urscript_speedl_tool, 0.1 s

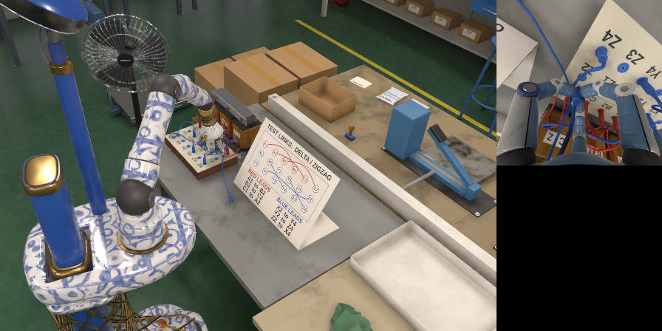R -116 1267 1555, 15 99 2, -58 7 81, 8, tips 0 -15 132, 9 5 132, -9 6 132. Base. Camera 1359, 1 65 76, 100 -1 0

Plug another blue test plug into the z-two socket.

speedl(in_tool([-0.002, -0.004, -0.003, 0.00, 0.00, 0.00]), a=5)
rq_move(255)
set_thumb([0.000, 0.000, 0.000])
set_index([0.000, 0.000, 0.000])
set_middle([0.000, 0.000, 0.000])
set_base([0.000, 0.000, 0.00])
